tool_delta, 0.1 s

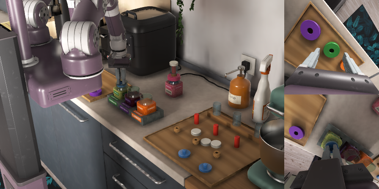R -130 803 1708, 1 100 0, 98 -1 -18, 12. L -320 858 1872, 0 100 -1, -95 0 32, 75. Base. Camera 914, -2 46 89, 100 5 0

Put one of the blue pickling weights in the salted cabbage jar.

R501500508500500500496 L500500500 B500500500
